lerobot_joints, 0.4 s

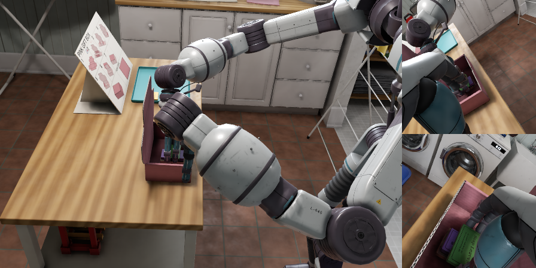R joints 67 31 -69 85 88 -62 -47, 680 -8 887, 0 0 -100, 2 100 0, 72, tips 21 12 154, 30 104 155, 6 104 155. L joints 54 42 -30 98 90 -94 -54, 632 223 1049, 0 0 -100, 5 100 0, 119, tips 21 14 152, 30 -129 154, 6 -130 155. Torso joints 549. Base. Camera 647 1052 1772, -4 -79 -61, -100 1 6
{"right_j1.pos": 67.4, "right_j2.pos": 31.4, "right_j3.pos": -69.0, "right_j4.pos": 84.6, "right_j5.pos": 87.9, "right_j6.pos": -61.9, "right_j7.pos": -47.4, "right_grip.pos": 60, "right_thumb_x.pos": 21.2, "right_thumb_y.pos": 12.2, "right_thumb_z.pos": 153.7, "right_index_x.pos": 30.1, "right_index_y.pos": 104.3, "right_index_z.pos": 154.7, "right_middle_x.pos": 5.7, "right_middle_y.pos": 104.0, "right_middle_z.pos": 154.6, "left_j1.pos": 53.6, "left_j2.pos": 42.5, "left_j3.pos": -30.4, "left_j4.pos": 98.1, "left_j5.pos": 89.7, "left_j6.pos": -93.6, "left_j7.pos": -54.3, "left_grip.pos": 100, "left_thumb_x.pos": 21.2, "left_thumb_y.pos": 14.2, "left_thumb_z.pos": 151.6, "left_index_x.pos": 30.1, "left_index_y.pos": -129.5, "left_index_z.pos": 153.5, "left_middle_x.pos": 6.1, "left_middle_y.pos": -130.3, "left_middle_z.pos": 154.6, "t1.pos": 549.0, "forward.pos": 0.0, "left.pos": 0.0, "turn_left.pos": 0.0}

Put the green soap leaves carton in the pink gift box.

{"right_j1.pos": 67.4, "right_j2.pos": 31.4, "right_j3.pos": -68.9, "right_j4.pos": 84.5, "right_j5.pos": 88.0, "right_j6.pos": -61.9, "right_j7.pos": -47.5, "right_grip.pos": 70, "right_thumb_x.pos": 21.1, "right_thumb_y.pos": 6.0, "right_thumb_z.pos": 153.7, "right_index_x.pos": 30.1, "right_index_y.pos": 110.6, "right_index_z.pos": 154.7, "right_middle_x.pos": 5.7, "right_middle_y.pos": 110.1, "right_middle_z.pos": 154.5, "left_j1.pos": 53.6, "left_j2.pos": 42.5, "left_j3.pos": -30.4, "left_j4.pos": 98.1, "left_j5.pos": 89.7, "left_j6.pos": -93.6, "left_j7.pos": -54.3, "left_grip.pos": 100, "left_thumb_x.pos": 21.1, "left_thumb_y.pos": 13.9, "left_thumb_z.pos": 152.1, "left_index_x.pos": 30.2, "left_index_y.pos": -129.7, "left_index_z.pos": 153.4, "left_middle_x.pos": 6.0, "left_middle_y.pos": -130.5, "left_middle_z.pos": 154.5, "t1.pos": 549.0, "forward.pos": 0.0, "left.pos": -0.1, "turn_left.pos": 0.0}
